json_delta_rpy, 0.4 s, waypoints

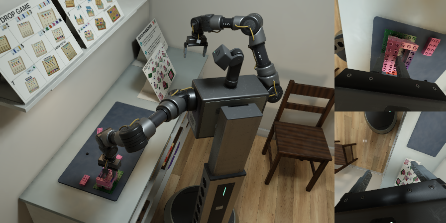R 453 58 1299, 0 0 -100, 0 100 0, 110. L -37 629 895, 0 0 -100, 53 85 0, 31. Base. Camera -1102 649 2266, 73 -21 -66, -22 -97 6

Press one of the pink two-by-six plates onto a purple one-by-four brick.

{"right": {"position": {"x": -0.1, "y": 2.3, "z": 0.0}, "rotation": {"roll": -0.1, "pitch": 0.0, "yaw": 0.0}}, "left": {"position": {"x": 0.0, "y": 0.2, "z": -12.7}, "rotation": {"roll": 0.0, "pitch": 0.2, "yaw": -0.4}, "grip": 0.01}, "base": {"forward": 0.0, "left": 0.1, "turn_left": 0.0}}
